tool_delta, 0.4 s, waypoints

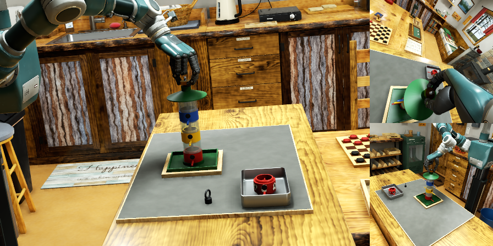R -37 373 1605, 0 100 1, 82 1 -58, 23, tips 14 28 124, 24 66 125, 6 66 125, -9 40 61, -21 40 55. Base. Camera 644, -3 30 95, 99 10 0

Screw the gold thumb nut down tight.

R501501501500500608485t503514496i499494498m500495498r500501497l500501497
